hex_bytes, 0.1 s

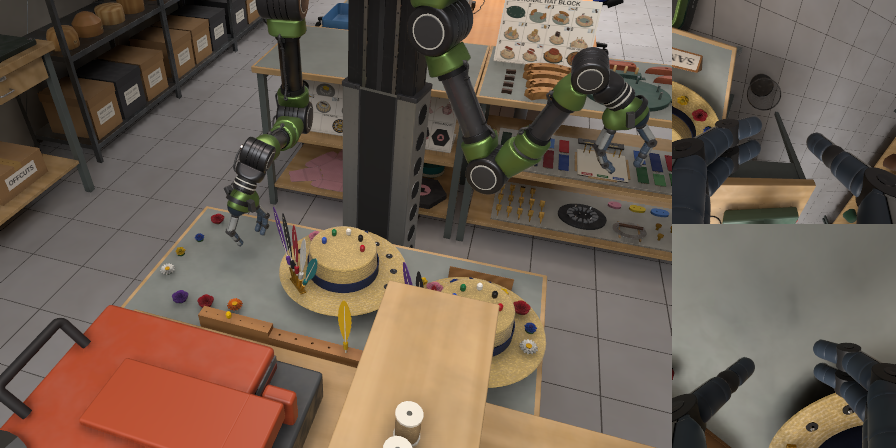R -246 986 1188, 6 100 -1, 71 -4 71, 52, tips 0 -35 145, 12 34 146, -12 34 147. L 635 681 1062, 21 97 -14, 97 -23 -11, 40, tips 0 29 146, 12 -28 146, -12 -28 146. Base. Camera 1086, -1 62 78, 100 1 0

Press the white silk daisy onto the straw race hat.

8B06CA81880980E88896D800800800800800800800800800800800800800800800AFD800800800800800800800800800800800800
